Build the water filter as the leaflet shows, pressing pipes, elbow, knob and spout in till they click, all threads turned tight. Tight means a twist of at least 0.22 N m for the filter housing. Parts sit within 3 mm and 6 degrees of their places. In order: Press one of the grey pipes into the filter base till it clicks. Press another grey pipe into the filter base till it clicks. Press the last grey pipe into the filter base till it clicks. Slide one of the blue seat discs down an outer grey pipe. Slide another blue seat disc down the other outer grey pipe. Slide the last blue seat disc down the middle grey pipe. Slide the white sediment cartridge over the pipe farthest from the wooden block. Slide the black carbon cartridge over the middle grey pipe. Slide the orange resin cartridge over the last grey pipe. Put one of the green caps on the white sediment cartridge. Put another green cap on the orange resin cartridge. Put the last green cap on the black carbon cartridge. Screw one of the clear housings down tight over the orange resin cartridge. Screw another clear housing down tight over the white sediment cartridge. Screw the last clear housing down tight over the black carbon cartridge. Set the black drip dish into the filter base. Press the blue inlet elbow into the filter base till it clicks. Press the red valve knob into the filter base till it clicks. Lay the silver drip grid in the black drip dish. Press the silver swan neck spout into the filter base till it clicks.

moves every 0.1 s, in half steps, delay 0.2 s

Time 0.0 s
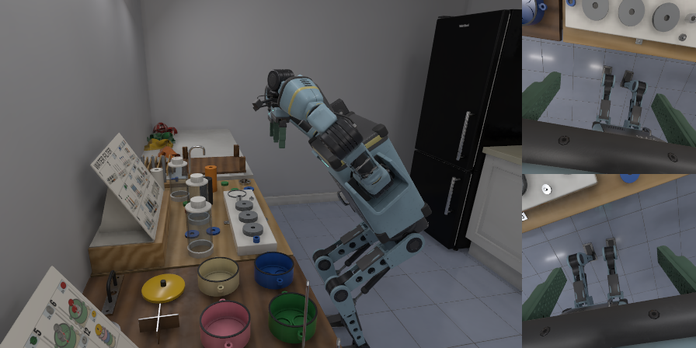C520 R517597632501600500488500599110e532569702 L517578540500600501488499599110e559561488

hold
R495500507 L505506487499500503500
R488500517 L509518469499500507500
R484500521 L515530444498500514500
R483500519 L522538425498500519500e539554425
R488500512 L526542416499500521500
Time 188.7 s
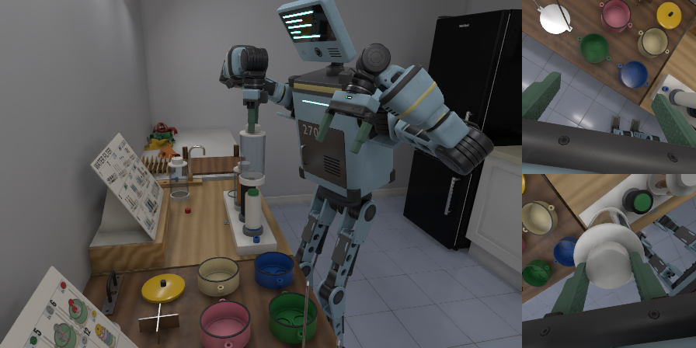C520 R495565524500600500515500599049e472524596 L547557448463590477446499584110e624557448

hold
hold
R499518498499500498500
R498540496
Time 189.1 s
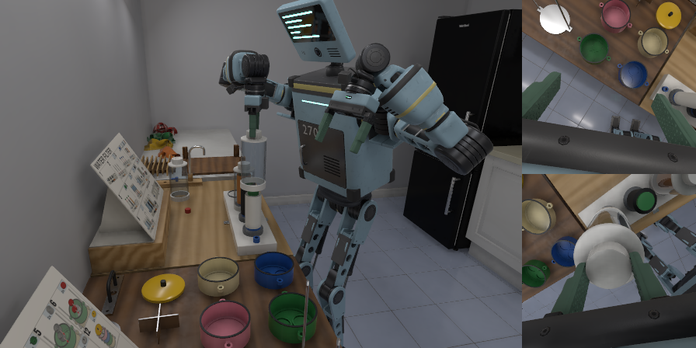C520 R495568524500600500515500599049e472525596 L546556448463590477446499584110e624557448

R498562496499500498500
R499576498
R498584501
R501584502
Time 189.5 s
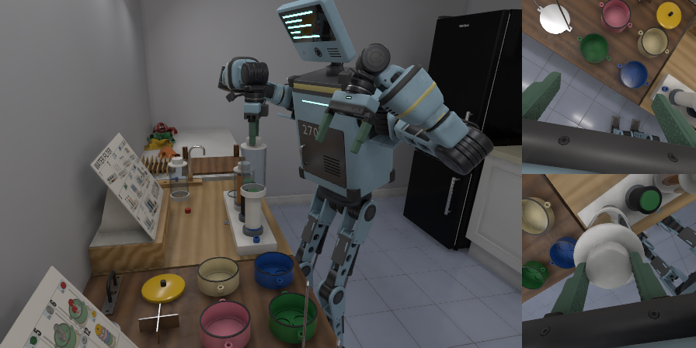C520 R495576523501600499515500599049e470529596 L546557448463590477446499584110e624557448

R501584502
R500582500
R500566500
R501546502
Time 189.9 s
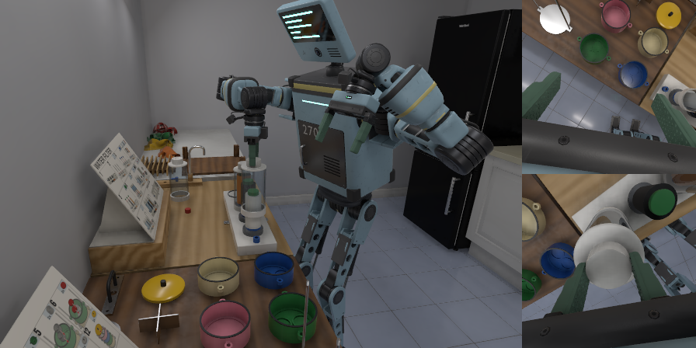C520 R495597524501600499515500599049e468541596 L546557448463590477446499584110e624557448

R501524502
hold
hold
hold
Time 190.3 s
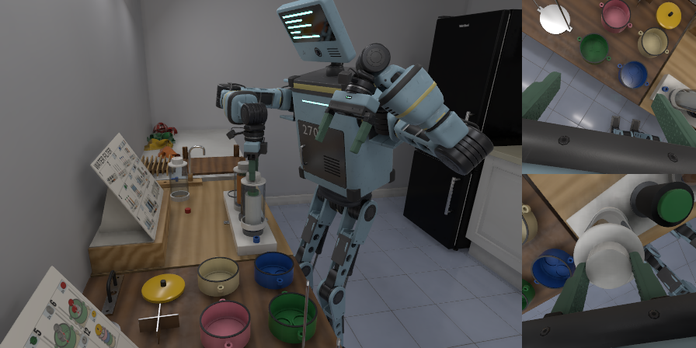C520 R495605524501600499515500599049e467545596 L546556448463590477446499584110e624557448

R499502498
R498508496
R499512498
R500510500
R498510501
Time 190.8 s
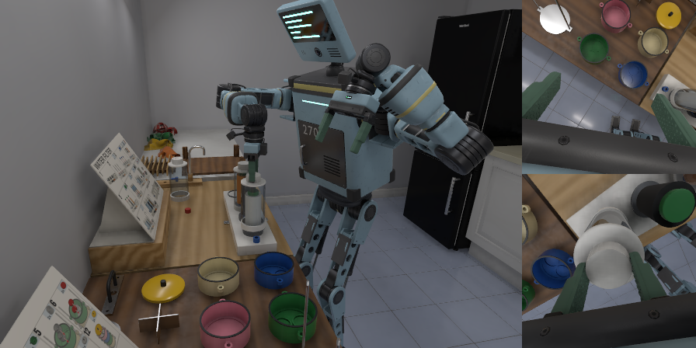C520 R495607523501600499515500599049e467546595 L546557448463590477446499584110e624557448

R498510501
R500506500
hold
hold
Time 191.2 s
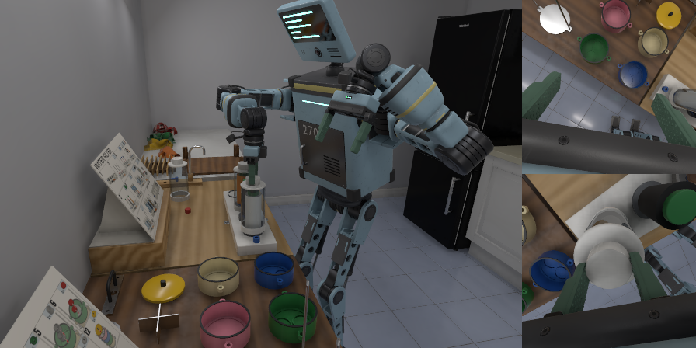C520 R495609524501600499515501599049e467547595 L546557448463590477446499584110e624557448

R499500498500532500504e500490500
R499500498500568500500
R499500498500590500500
R497500499500602500500
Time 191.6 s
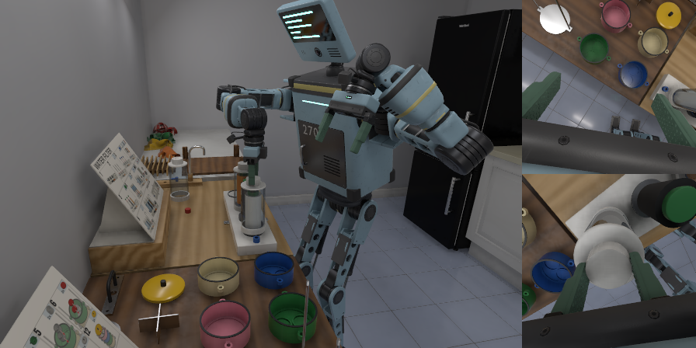C520 R495609523501600499531500595049e467546595 L546557448463590477446500584110e623557448

R498500501500608500500
R498500501500608500500
R498500501500606500500
R500500500500608500500e505488496
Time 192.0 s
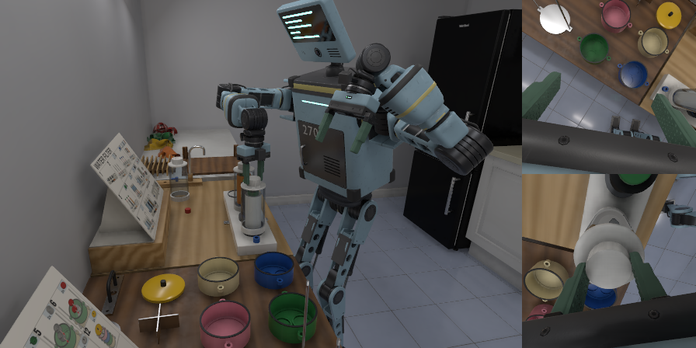C520 R495609523500600499583500556049e468545595 L546557448463590477446499584110e623557448

R500500500500608500500
R500500500500606500500
R500500500500608500500
R500500500500608500500
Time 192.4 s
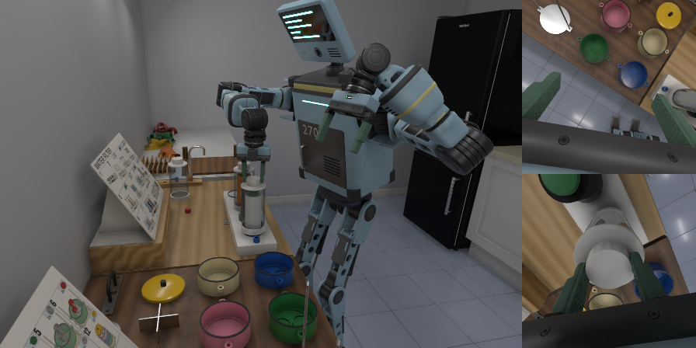C520 R495609523500600500596500471049e468543594 L546557448463590477446499584110e624557448

R500500500500606500500
R500500500500608500500e503486496
R500500500500608500500
R500500500500608500500
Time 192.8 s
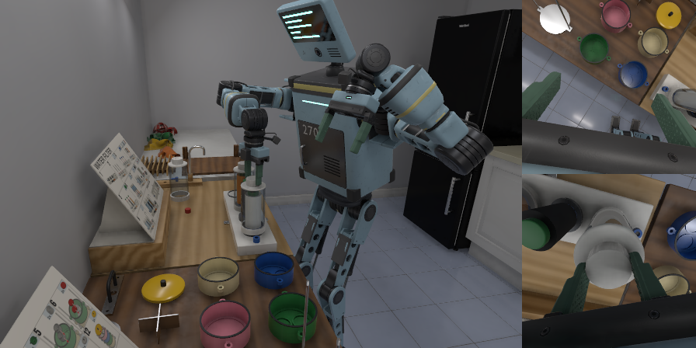C520 R495609523500600501554501416049e469542594 L546557448463590477446499584110e624557448

R500500500500606500500
R500500500500606500500
R500500500500596500500
R500500500500580500500
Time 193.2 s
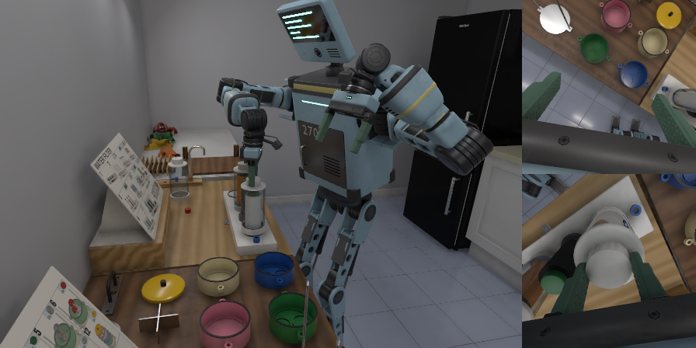C520 R495609524501600502477502403049e469540594 L546557448463590477446499584110e623557448

R500500500500548500500
hold
R500500500500502500500
hold
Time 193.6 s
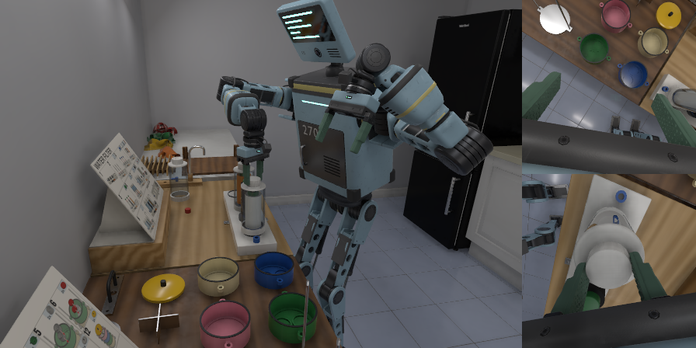C520 R495610524502600502428502431049e469538594 L546557448463590477446499584110e623557448

R500500500500496500511
R500500500500468500500
R500500500500434500500
R500500500500412500500e502504499
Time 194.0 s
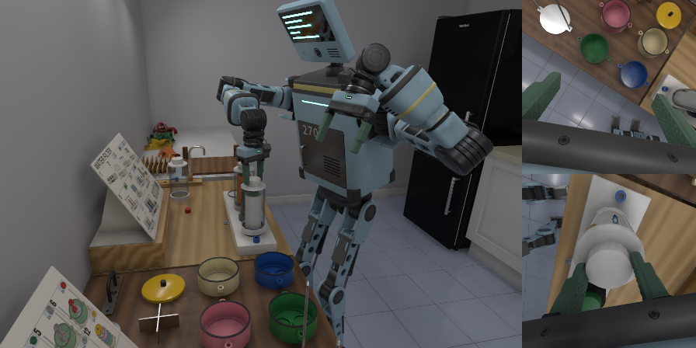C520 R495610524501600502430502429059e469538594 L546557448463590477446499584110e623557448

R500502500500400500500
R499500498500394500500
R498502501500396500500
R498500501500396500500
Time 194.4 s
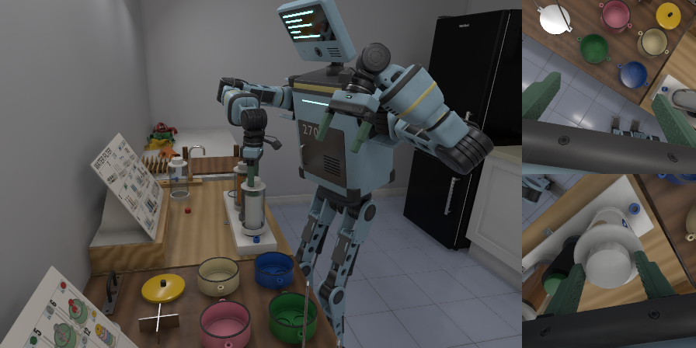C520 R495610524501600502490502400060e469539594 L546556448463590477446499584110e624557448

R500500500500394500500
R502500499500394500500
R500500500500394500500
R500500500500394500500
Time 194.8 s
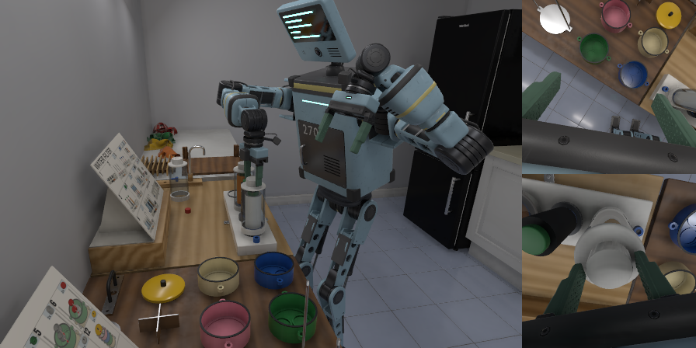C520 R495610524500600501571501429060e469542594 L546557448463590477446499584110e624557448

R500500500500394500500
R500500500500394500500
R500500500500396500500
R502500499500394500500e498500501
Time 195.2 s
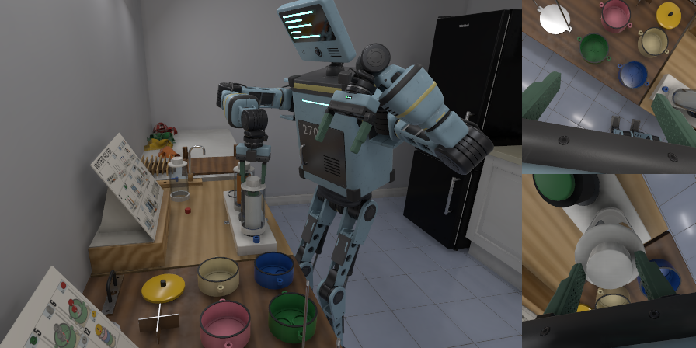C520 R495610524500600500600500491060e468544595 L546557448463590477446499584110e624557448

R500500500500392500500
R499500498500396500500
R499498498500396500500
R500500500500396500500
